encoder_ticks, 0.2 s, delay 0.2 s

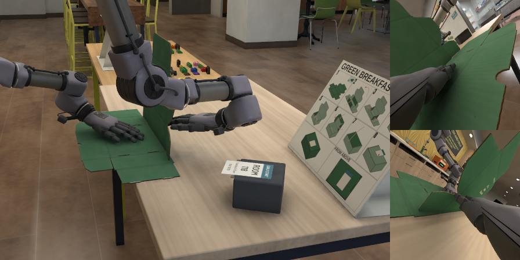R joints 12 4 72 62 -96 -101, 393 -119 821, -7 37 -93, -15 91 38, 29, tips 56 104 74, 30 142 98, 5 153 102, -20 144 97, -44 121 86. L joints -23 3 96 60 -56 -87, 275 131 755, 15 -25 -96, -48 83 -30, 32, tips 56 -104 74, 31 -145 94, 5 -156 98, -20 -147 95, -44 -122 86. Torso joints 586. Base. Camera -426 -1067 1345, 62 70 -35, 76 -66 1
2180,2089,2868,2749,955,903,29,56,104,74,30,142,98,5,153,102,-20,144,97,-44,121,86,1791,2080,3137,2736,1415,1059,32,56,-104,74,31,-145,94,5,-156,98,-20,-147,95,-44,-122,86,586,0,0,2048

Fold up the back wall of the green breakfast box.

2097,2061,2972,2704,948,916,31,56,104,75,30,146,93,5,153,102,-20,144,97,-45,122,85,1797,2053,3128,2645,1402,1096,16,56,-104,74,30,-135,105,5,-137,116,-19,-138,105,-44,-122,85,586,0,0,2048
